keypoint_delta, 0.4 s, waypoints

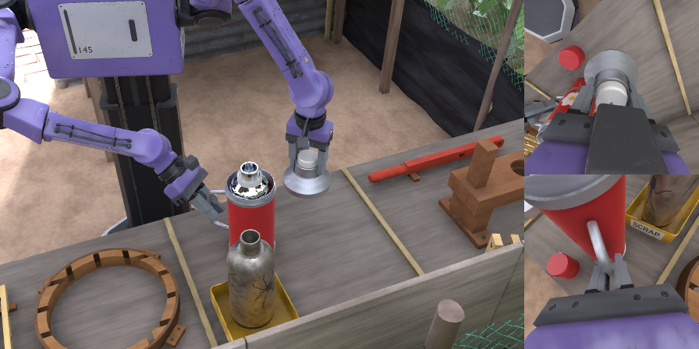R -114 1001 956, 68 67 -31, -41 0 -91, 15. L 100 921 1031, 1 100 -1, 92 -1 -40, 57. Camera 1110, 0 68 73, 100 1 0

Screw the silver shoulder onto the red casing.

R500500500493500487505500514 L457367469490500506509499498
